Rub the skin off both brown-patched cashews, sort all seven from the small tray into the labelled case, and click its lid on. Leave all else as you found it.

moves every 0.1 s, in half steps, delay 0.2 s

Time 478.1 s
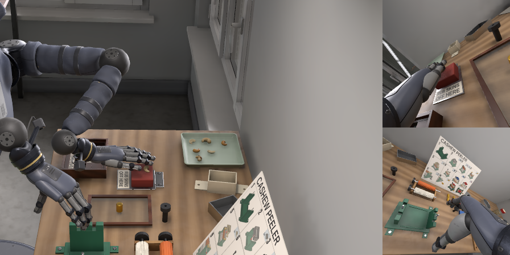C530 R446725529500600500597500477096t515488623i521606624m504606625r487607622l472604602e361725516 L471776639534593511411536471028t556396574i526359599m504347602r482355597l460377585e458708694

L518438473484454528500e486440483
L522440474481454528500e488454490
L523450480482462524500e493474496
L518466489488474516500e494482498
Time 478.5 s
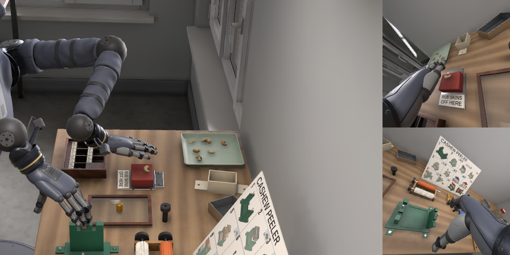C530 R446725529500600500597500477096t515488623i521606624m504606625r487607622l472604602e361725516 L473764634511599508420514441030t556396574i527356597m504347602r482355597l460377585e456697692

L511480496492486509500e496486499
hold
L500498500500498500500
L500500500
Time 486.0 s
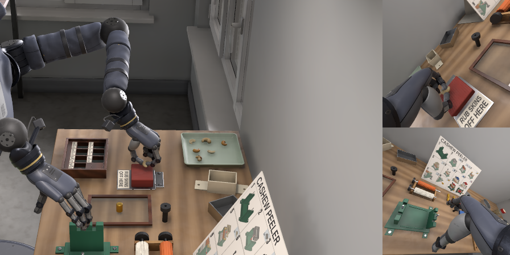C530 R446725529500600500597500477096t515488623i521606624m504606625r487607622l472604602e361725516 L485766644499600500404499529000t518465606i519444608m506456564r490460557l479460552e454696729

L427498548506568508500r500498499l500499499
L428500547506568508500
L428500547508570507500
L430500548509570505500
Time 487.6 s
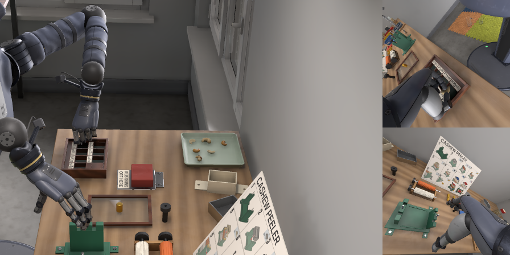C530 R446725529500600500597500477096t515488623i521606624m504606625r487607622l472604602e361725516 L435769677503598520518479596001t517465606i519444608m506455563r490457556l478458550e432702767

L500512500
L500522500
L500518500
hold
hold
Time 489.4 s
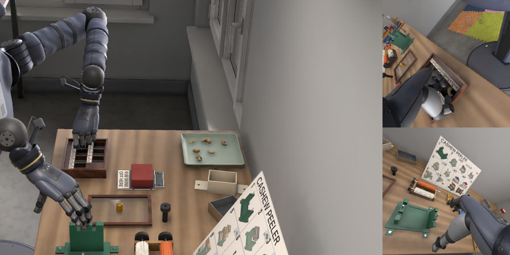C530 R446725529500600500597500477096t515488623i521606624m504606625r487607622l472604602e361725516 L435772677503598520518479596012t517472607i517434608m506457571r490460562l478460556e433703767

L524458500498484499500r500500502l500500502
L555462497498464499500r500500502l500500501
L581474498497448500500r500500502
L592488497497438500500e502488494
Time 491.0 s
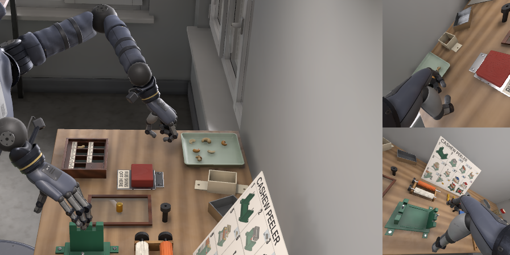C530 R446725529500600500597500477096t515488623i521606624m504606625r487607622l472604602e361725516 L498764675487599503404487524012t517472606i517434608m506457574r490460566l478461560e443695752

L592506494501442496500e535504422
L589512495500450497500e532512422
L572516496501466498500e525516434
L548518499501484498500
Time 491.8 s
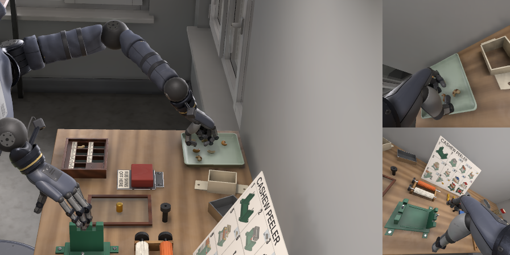C530 R446725529500600500597500477096t515488623i521606624m504606625r487607622l472604602e361725516 L528767674490599496406489468012t517472606i517434608m506457574r490460566l478461560e455698727

hold
hold
L502520494500504500500
L502538489500508500500
L502544489500508500500
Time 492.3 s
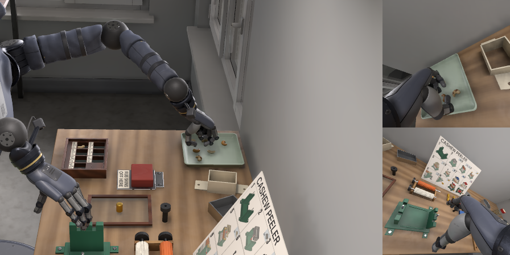C530 R446725529500600500597500477096t515488623i521606624m504606625r487607622l472604602e361725516 L528767674490599496406489469012t517472606i517434608m506457574r490460566l478461560e456698727

L502536494500506500500
L500530497
L498524499
L500514500
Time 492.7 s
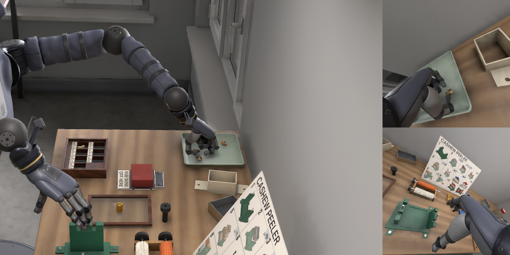C530 R446725529500600500597500477096t515488623i521606624m504606625r487607622l472604602e361725516 L528775672490599497404489474012t517472606i517434608m506457574r490460566l478461560e457703725

hold
hold
hold
hold
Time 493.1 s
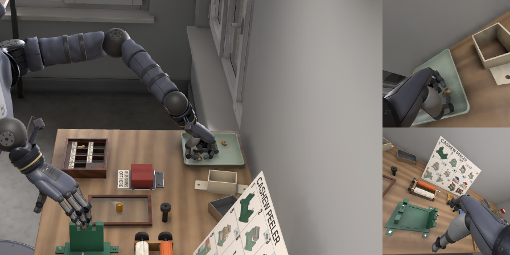C530 R446725529500600500597500477096t515488623i521606624m504606625r487607622l472604602e361725516 L528778672490599497404490474011t517472606i517435607m506457574r490460566l478461560e457705725

L500502500500500497500t500495500i500504500
L500502500502500494500
L498502499502500491500i500505500
L498502499503500490500t500498500i500504501e498490499
L500502500503500490500i500504501
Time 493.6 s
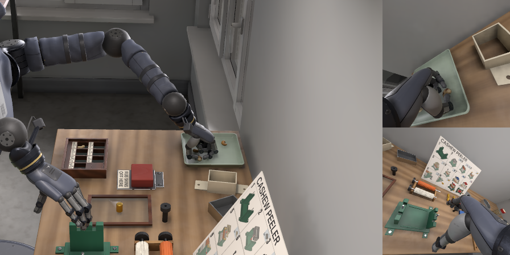C530 R446725529500600500597500477096t515488623i521606624m504606625r487607622l472604602e361725516 L528778672493600498404493474006t517468607i518438607m506457574r490460566l478461560e457705725

L498502499502500491500t500498500i500505500
Lt500497500i501505500
Lt500500499i500502499
Lt501498498i501503498m500500498r500500498l500500498
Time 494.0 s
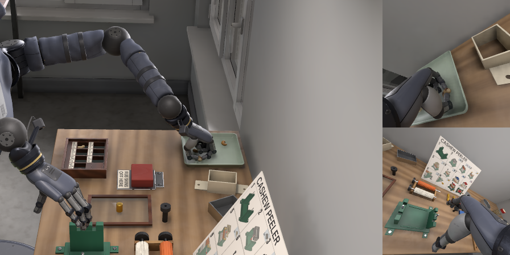C530 R446725529500600500597500477096t515488623i521606624m504606625r487607622l472604602e361725516 L528779671500600500404500474002t517466607i518442608m506457574r490460566l478461560e457703725

Lt501495496i501505496m500500497r500500497l501500497
Lt501495497m500500497r500500497
Lt500494498i501506498m500500497r500500497l501499497
Lt500496499i501505499m500500497r500500497
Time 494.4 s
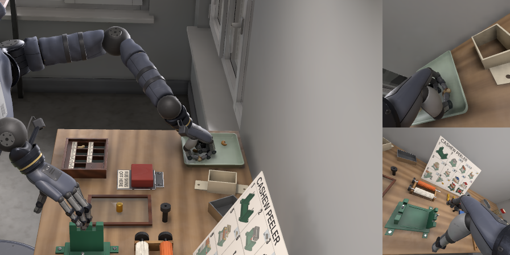C530 R446725529500600500597500477096t515488623i521606624m504606625r487607622l472604602e361725516 L528779671500600500404500474001t518466605i519443607m506457572r490460564l479461557e457703725

Lt500498500i500503500m500500497r500500497l500500498
Li500502499m500500497l500500498
Lr500499498l500499498
Lm500499499l500499499
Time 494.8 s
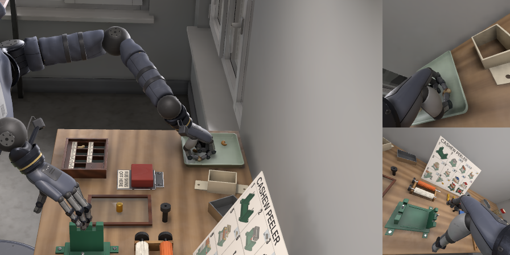C530 R446725529500600500597500477096t515488623i521606624m504606625r487607622l472604602e361725516 L528779671500600500404500474001t518466606i518443608m507457568r490460560l479460555e457703725

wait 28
L497478500
L493454496501502498500
L473434479505510497500
L449432461510518495500e490452499
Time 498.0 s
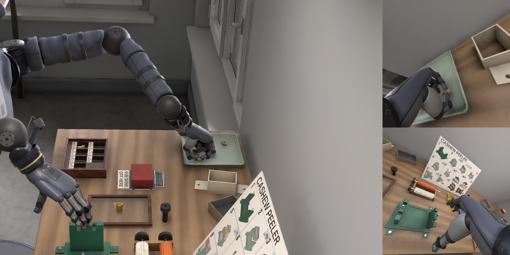C530 R446725529500600500597500477096t515488623i521606624m504606625r487607622l472604602e361725516 L528777671500600500404500474002t518466606i518443608m507456566r490459559l479459553e456702726

L431450446511526494500e490452494
L417476437515530492500
L411492432515532489500
L411498432513534490500
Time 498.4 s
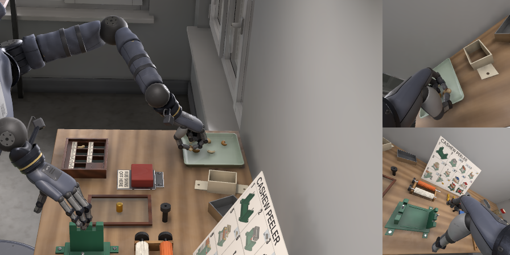C530 R446725529500600500597500477096t515488623i521606624m504606625r487607622l472604602e361725516 L519765664504600505401505486002t518466606i518443608m507456566r490459559l479459553e454693726

L411500432512534489500r500499501l500500501e500480463
L411500432512534486500e499476455
L410500430512534486500m500500501e499480449
L411502432510534488500e499486443
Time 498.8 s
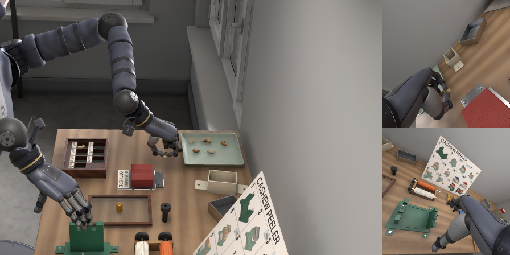C530 R446725529500600500597500477096t515488623i521606624m504606625r487607622l472604602e361725516 L500764650515598513401513511002t518466606i518443608m507456566r490459559l479459553e454689720

L416510435509528489500e500494439
L425520443507522492500
L449532461503512497500e510530458
L474536478e515548479
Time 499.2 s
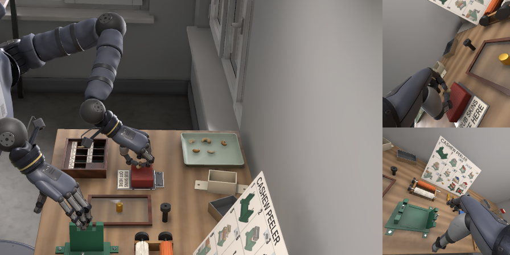C530 R446725529500600500597500477096t515488623i521606624m504606625r487607622l472604602e361725516 L482764635528595516409521535002t518466606i518443608m507456567r490458560l478459554e454685708

L494536492e517556496
L503530500e513550506
L504516501e508532507
Le503514503
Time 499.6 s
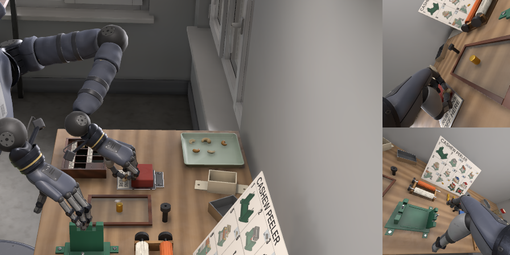C530 R446725529500600500597500477096t515488623i521606624m504606625r487607622l472604602e361725516 L475771629530594516411522540002t518466606i518443608m507456567r490458560l478459554e457694702

hold
hold
hold
L507500501
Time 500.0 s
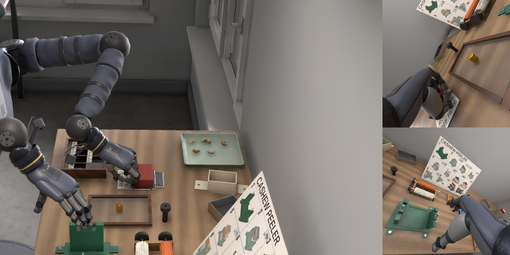C530 R446725529500600500597500477096t515488623i521606624m504606625r487607622l472604602e361725516 L476773629530594516411522540002t518466606i518443608m507456567r490458560l478459554e458698703

L511500502
L511500502
L507502501
L504512501
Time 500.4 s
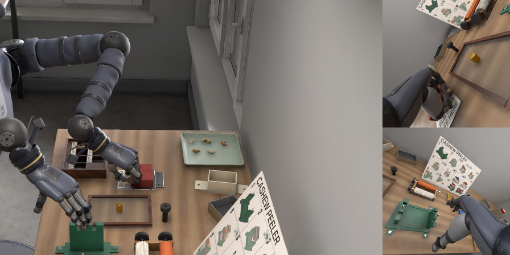C530 R446725529500600500597500477096t515488623i521606624m504606625r487607622l472604602e361725516 L477773629530594516411521540002t518466606i519443608m507456567r490458560l478459554e458698703

L504522501t500495497m500500499r499500499l500500499
L502520501i500502500m500500498r499500498
L502506501t500495497m500500497r500499498l500499498
L502488501t500495498i501504499r500499498
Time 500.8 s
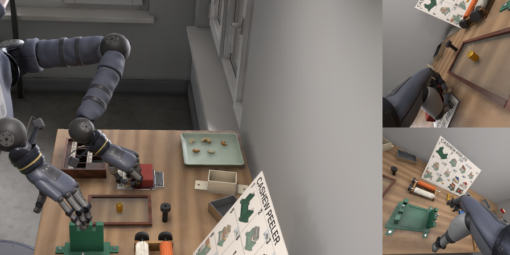C530 R446725529500600500597500477096t515488623i521606624m504606625r487607622l472604602e361725516 L478776629530594516411522540001t518466606i519444607m507456566r490458559l478459554e458700703

L502478501t500495498i501505498r500499498l500499498
L502482501i501505497m500499499
Lt500494497
L501508498
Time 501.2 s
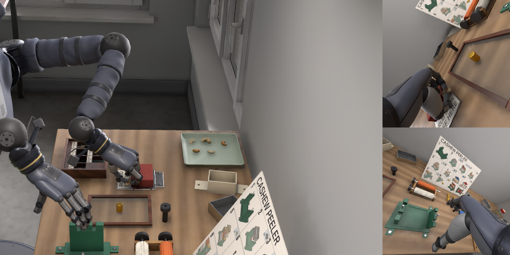C530 R446725529500600500597500477096t515488623i521606624m504606625r487607622l472604602e361725516 L477774629530594516411522540001t518465606i519444608m507456564r490457557l478458551e458700704

L501520498m500500499
L500518500t500495498
L502506501e498496496
L502490501t500494498i501506497
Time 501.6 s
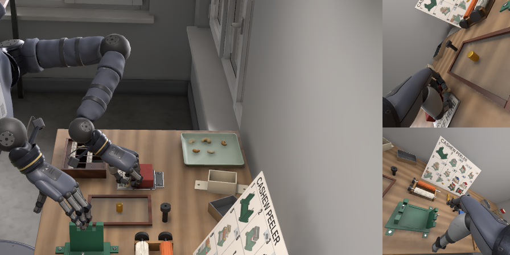C530 R446725529500600500597500477096t515488623i521606624m504606625r487607622l472604602e361725516 L477776629530594516411522540001t518465605i519444608m507455563r490457556l478458551e458701703

L500478500
L500482500
L500494500
L503510497
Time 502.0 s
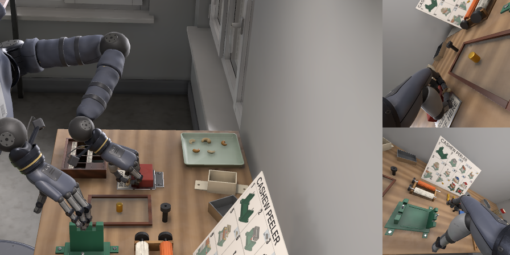C530 R446725529500600500597500477096t515488623i521606624m504606625r487607622l472604602e361725516 L477774629530594516411522540001t518465606i519444608m507455562r490457556l478458551e458699703

L502522494
L501518496
L501506498
L501488498
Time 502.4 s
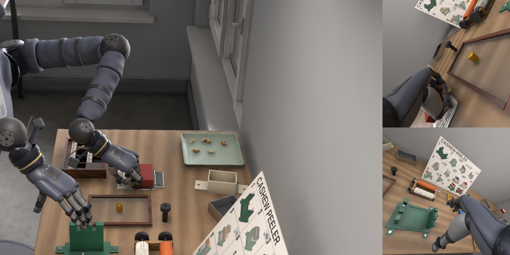C530 R446725529500600500597500477096t515488623i521606624m504606625r487607622l472604602e361725516 L478776628530594516411522540001t518465606i519444608m507455562r490457556l478458551e458700702

L501478498
L503482500
L503494500
L503510500
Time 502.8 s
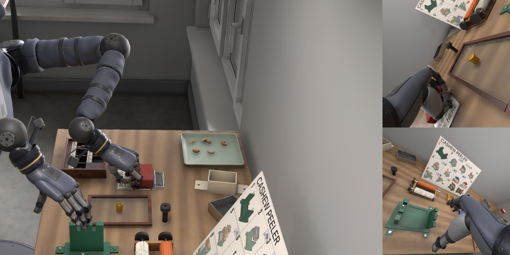C530 R446725529500600500597500477096t515488623i521606624m504606625r487607622l472604602e361725516 L478774628530594516411522540001t518465606i519444607m507455562r490457556l478458551e458700702

L503520500
L503518500
L502508501
L502490501e497486497
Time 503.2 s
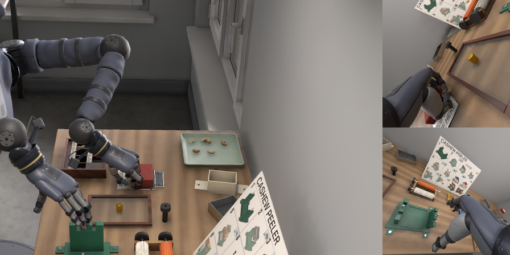C530 R446725529500600500597500477096t515488623i521606624m504606625r487607622l472604602e361725516 L478776628530594516411522540001t518465606i519445607m507455562r490457556l478458551e458701702

L502478501
L502482501
hold
L500510503
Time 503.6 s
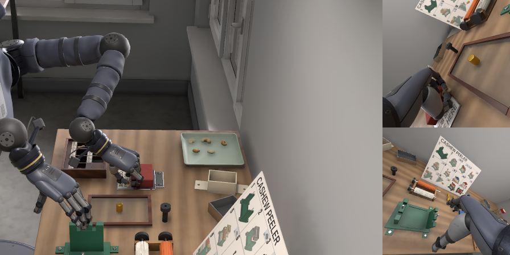C530 R446725529500600500597500477096t515488623i521606624m504606625r487607622l472604602e361725516 L478774628530594516411522540001t518465606i519445607m507455562r490457556l478458551e458699702

L500520500
L500518500
L499506502
L491488498
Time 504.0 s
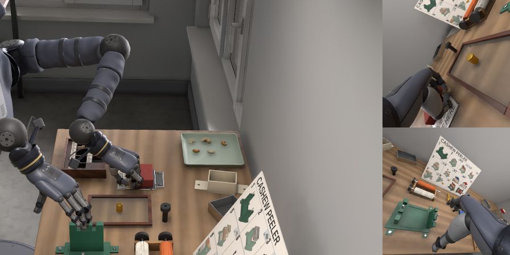C530 R446725529500600500597500477096t515488623i521606624m504606625r487607622l472604602e361725516 L478776627530594516411522540001t518465606i519445607m507455562r490457556l478458551e458700701

L485474493
L489460498499498502500
L501454511495494506500
L517468538487486521500e498482561
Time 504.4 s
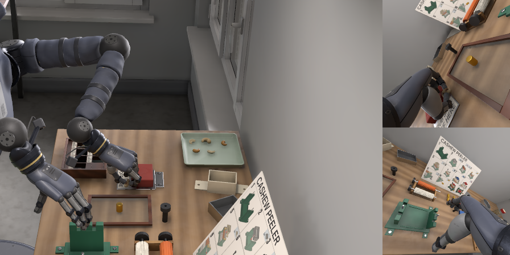C530 R446725529500600500597500477096t515488623i521606624m504606625r487607622l472604602e361725516 L476773627530594516411522540001t517465606i519445607m507455562r490457556l478458551e458699701

L530488563480478533500
L534498568478476534500
L529504559481480528500
L517508536487488518500
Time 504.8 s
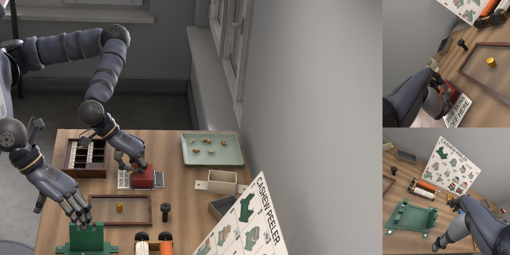C530 R446725529500600500597500477096t515488623i521606624m504606625r487607622l472604602e361725516 L480768637509599506403507525001t517465606i519445607m507455562r490457556l478458551e457698718

L508514518494494510500
L503516505
L502516501
L500510500
